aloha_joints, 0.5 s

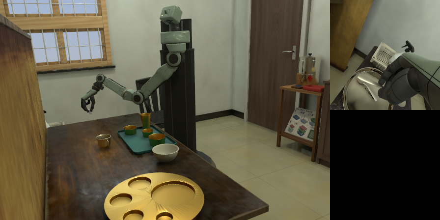R joints 101 41 80 22 -90 -31, 37 -698 709, 1 0 -100, 44 -90 0, 6, tips 20 43 148, 31 68 150, 8 68 149, -13 50 72. Torso joints 364. Base. Camera 1885 134 1185, -96 -12 -25, -11 99 -5
[1.763, 0.716, 1.391, 0.378, -1.570, -0.546, 0.05, 0.020, 0.043, 0.148, 0.031, 0.068, 0.150, 0.008, 0.068, 0.149, -0.013, 0.050, 0.072, 0.364, 0.000, 0.000, 0.000]

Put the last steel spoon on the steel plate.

[1.790, 0.625, 1.233, 0.380, -1.329, -0.631, 0.00, 0.020, 0.047, 0.147, 0.031, 0.066, 0.149, 0.008, 0.066, 0.148, -0.013, 0.049, 0.072, 0.364, 0.000, 0.000, 0.000]
